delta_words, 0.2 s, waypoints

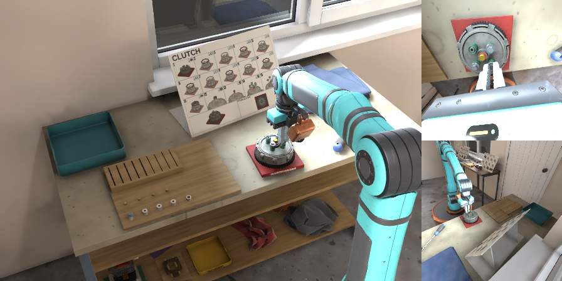R 210 1003 1180, 0 100 0, 89 0 46, 9. Camera 1103, -2 65 76, 100 2 0

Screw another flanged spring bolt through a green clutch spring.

R right 0 ccw 10 open 15
